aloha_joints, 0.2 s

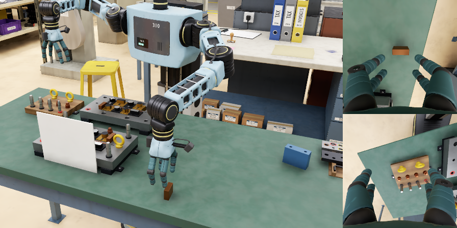R joints 63 112 -56 129 -77 90 110, 303 -421 217, 0 0 -100, 0 100 0, 112, tips 19 -66 131, 19 66 131, -19 66 131, -19 -66 131. L joints 84 48 -96 54 -87 79 25, 574 415 75, 0 0 -100, 95 32 0, 60, tips 19 38 131, 19 -38 131, -19 -37 131, -19 37 131. Torso joints 741. Base. Camera 1279 955 717, -73 -53 -44, -59 81 1
[1.464, 0.836, -1.680, 0.949, -1.517, 1.377, 0.438, 0.53, 0.019, 0.038, 0.131, 0.019, -0.038, 0.131, -0.019, -0.037, 0.131, -0.019, 0.037, 0.131, 1.108, 1.954, -0.985, 2.258, -1.350, 1.578, 1.926, 1.00, 0.019, -0.066, 0.131, 0.019, 0.066, 0.131, -0.019, 0.066, 0.131, -0.019, -0.066, 0.131, 0.741, 0.000, 0.000, 0.000]

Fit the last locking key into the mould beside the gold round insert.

[1.408, 0.801, -1.682, 0.891, -1.514, 1.322, 0.417, 0.54, 0.019, 0.038, 0.131, 0.019, -0.038, 0.131, -0.019, -0.037, 0.131, -0.019, 0.037, 0.131, 1.108, 1.954, -0.985, 2.258, -1.350, 1.578, 1.926, 1.00, 0.019, -0.066, 0.131, 0.019, 0.066, 0.131, -0.019, 0.066, 0.131, -0.019, -0.066, 0.131, 0.741, 0.000, 0.000, 0.000]
